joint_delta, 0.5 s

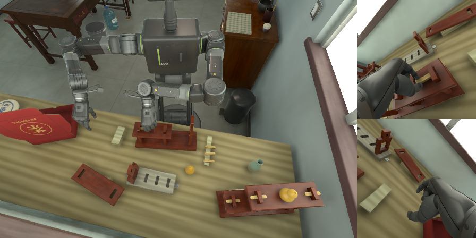R joints 125 100 -121 126 -115 63 -143, 378 -423 168, 1 0 -100, 100 -8 1, 38, tips 15 10 124, 15 83 125, 6 43 74, -10 40 66, -21 39 59. L joints 91 -3 -94 100 52 -95 102, 401 -130 149, 0 2 -100, -100 2 0, 1, tips 16 -37 124, 16 -59 125, 7 -45 63, -10 -43 56, -22 -41 51. Torso joints 293. Base. Camera 827 25 947, -51 0 -86, 2 100 -1

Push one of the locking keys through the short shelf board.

R500500500500500500500499t500500500i500500500m500500500r500500501l500500500 L498480501478499500498499t501492498i501508497m500501500r500500500l500500500 B500500500
